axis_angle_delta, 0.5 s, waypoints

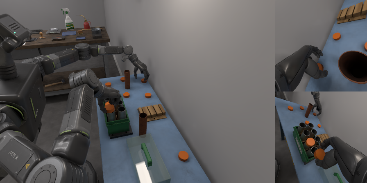R 416 -100 185, 0 1 -100, 79 61 0, 38, tips 15 20 124, 24 73 125, 6 73 125, -10 42 56, -22 42 51. L 686 328 56, 1 0 -100, -77 64 -1, 57, tips 15 -11 124, 24 -82 125, 6 -83 125, -10 -40 66, -21 -39 60. Base. Camera 398 -667 659, 21 79 -57, 97 -26 0

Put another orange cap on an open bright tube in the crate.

right position: 0.4 11.5 1.8; rotation: 0.14 0.04 0.99 4.7; gripper: 2.3; thumb: 0.1 1.1 -0.2; index: -0.1 -0.6 -0.1; middle: 0.0 -0.6 -0.1; ring: -0.1 0.1 0.0; little: 0.0 0.0 0.0
left position: 0.0 0.0 -0.1; gripper: 5.7; thumb: 0.0 0.0 0.0; index: 0.0 0.0 0.0; middle: 0.0 0.0 0.0; ring: 0.0 0.0 0.0; little: 0.0 0.0 -0.1
base: 0.0 0.0 0.0
